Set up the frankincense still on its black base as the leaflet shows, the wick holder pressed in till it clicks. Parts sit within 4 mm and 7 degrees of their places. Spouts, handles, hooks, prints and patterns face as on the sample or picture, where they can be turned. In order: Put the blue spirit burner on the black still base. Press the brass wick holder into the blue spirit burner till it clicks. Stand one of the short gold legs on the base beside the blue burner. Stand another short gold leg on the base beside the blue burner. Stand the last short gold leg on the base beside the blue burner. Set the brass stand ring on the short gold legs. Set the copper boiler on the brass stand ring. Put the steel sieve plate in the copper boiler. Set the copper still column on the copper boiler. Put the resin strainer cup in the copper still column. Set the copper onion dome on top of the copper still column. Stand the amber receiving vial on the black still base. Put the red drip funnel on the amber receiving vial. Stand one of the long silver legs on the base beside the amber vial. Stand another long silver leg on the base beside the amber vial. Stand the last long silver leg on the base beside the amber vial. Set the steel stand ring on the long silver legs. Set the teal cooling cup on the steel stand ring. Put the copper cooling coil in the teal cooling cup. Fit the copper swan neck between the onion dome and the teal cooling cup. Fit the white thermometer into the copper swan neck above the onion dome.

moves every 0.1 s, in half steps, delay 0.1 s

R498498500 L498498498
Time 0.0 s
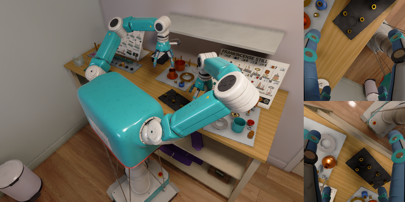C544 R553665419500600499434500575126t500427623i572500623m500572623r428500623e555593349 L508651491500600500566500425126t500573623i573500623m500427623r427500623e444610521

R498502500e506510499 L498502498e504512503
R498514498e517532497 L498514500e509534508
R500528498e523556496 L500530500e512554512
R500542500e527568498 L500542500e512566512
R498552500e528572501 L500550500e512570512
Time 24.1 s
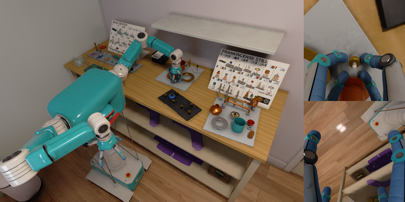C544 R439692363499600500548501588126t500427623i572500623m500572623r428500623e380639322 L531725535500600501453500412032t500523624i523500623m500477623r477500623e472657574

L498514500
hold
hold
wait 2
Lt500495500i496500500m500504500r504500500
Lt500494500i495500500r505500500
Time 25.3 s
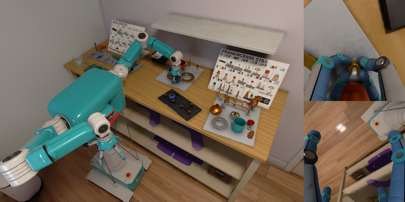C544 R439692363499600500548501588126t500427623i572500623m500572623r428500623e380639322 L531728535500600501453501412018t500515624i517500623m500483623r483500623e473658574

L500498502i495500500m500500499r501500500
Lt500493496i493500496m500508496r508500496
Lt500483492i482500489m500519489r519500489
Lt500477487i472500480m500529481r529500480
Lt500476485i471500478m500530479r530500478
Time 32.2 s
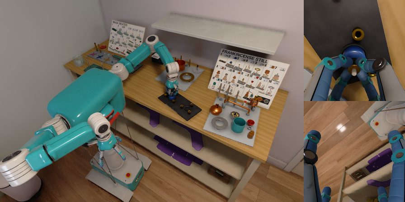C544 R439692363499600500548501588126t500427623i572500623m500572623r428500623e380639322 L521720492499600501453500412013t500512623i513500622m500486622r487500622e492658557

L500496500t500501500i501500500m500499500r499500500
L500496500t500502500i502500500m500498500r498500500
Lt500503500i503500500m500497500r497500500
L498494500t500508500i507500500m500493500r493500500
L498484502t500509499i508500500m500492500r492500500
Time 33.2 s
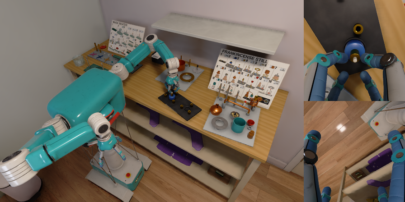C544 R439692363499600500548501588126t500427623i572500623m500572623r428500623e380639322 L521712494499600501453501412033t500523623i523500622m500477623r477500623e490656558

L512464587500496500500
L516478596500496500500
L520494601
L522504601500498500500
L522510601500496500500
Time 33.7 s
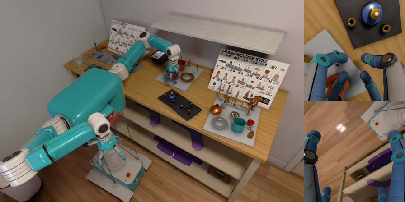C544 R439692363499600500548501588126t500427623i572500623m500572623r428500623e380639322 L524704517499600501456500410033t500523623i523500622m500477623r477500623e477655570

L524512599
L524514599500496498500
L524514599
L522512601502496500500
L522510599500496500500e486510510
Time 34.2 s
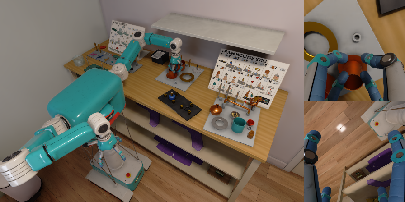C544 R439692363499600500548501588126t500427623i572500623m500572623r428500623e380639322 L531708545499600501459500409033t500523623i523500622m500477623r477500623e467656576

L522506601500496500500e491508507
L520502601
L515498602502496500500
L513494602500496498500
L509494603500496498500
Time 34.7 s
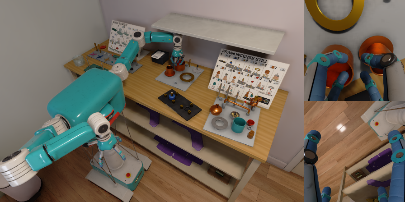C544 R439692363499600500548501588126t500427623i572500623m500572623r428500623e380639322 L536709572498600501463500407033t500523623i523500622m500477623r477500623e465657578

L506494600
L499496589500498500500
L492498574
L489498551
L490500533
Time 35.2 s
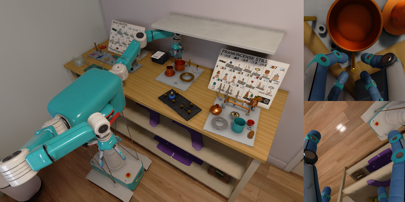C544 R439692363499600500548501588126t500427623i572500623m500572623r428500623e380639322 L537709598499600500465499406033t500523623i523500622m500477623r477500623e469658576

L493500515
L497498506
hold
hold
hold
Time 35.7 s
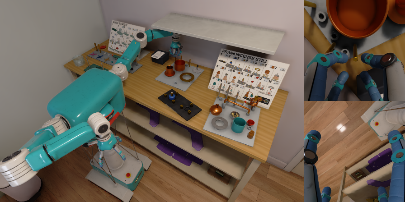C544 R439692363499600500548501588126t500427623i572500623m500572623r428500623e380639322 L536709602499600500465500406033t500523623i523500622m500477623r477500623e469658576

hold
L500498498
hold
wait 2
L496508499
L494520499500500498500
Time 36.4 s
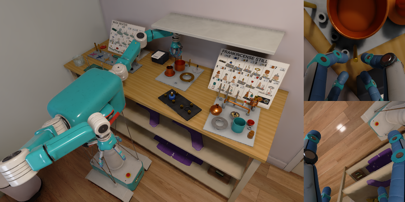C544 R439692363499600500548501588126t500427623i572500623m500572623r428500623e380639322 L536709602499600500465500406033t500523623i523500622m500477623r477500623e469658576

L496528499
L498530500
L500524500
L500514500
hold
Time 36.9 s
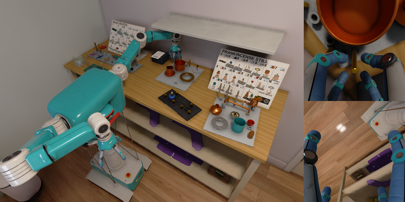C544 R439692363499600500548501588126t500427623i572500623m500572623r428500623e380639322 L535717602500600500465500406033t500523623i523500622m500477623r477500623e468658577

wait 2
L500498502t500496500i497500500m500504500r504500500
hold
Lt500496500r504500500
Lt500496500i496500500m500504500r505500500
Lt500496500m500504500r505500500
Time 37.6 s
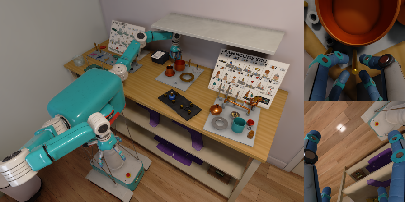C544 R439692363499600500548501588126t500427623i572500623m500572623r428500623e380639322 L535717602500600500465500406026t500520623i520500623m500480623r480500623e468658577

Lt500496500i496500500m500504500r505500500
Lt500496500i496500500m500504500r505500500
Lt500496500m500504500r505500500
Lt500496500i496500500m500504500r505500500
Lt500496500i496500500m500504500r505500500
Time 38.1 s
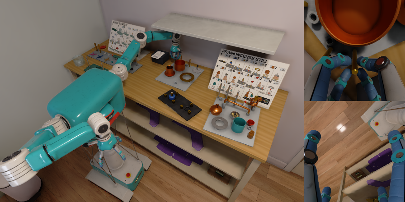C544 R439692363499600500548501588126t500427623i572500623m500572623r428500623e380639322 L535717602500600500465500406015t500514623i516500623m500485623r487500623e468658577

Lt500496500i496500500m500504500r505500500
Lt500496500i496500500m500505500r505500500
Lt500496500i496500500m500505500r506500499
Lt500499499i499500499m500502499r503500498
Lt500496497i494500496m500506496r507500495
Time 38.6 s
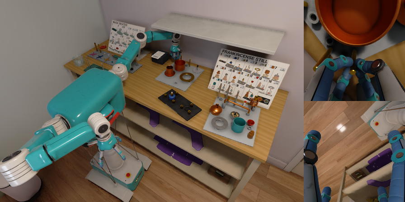C544 R439692363499600500548501588126t500427623i572500623m500572623r428500623e380639322 L535717602500600500465500406007t500509623i512500623m500489624r492500624e468658577

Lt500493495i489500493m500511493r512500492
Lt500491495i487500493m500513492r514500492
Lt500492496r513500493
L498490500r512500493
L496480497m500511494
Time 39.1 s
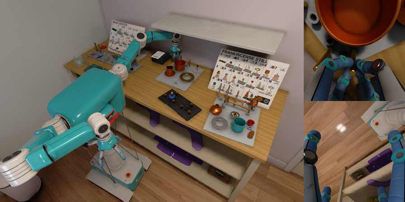C544 R439692363499600500548501588126t500427623i572500623m500572623r428500623e380639322 L535717602500600500465500406004t500508622i511500622m500491622r494500623e468658577

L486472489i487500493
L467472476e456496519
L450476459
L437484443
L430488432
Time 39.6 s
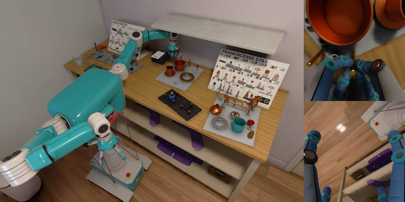C544 R439692363499600500548501588126t500427623i572500623m500572623r428500623e380639322 L529712596500600500465500406004t500508622i511500622m500491622r494500623e459657580

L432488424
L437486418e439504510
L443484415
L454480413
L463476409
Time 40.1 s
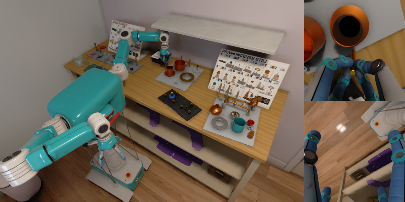C544 R439692363499600500548501588126t500427623i572500623m500572623r428500623e380639322 L512708575500600501465501406004t500508622i511500622m500491622r494500623e440656584

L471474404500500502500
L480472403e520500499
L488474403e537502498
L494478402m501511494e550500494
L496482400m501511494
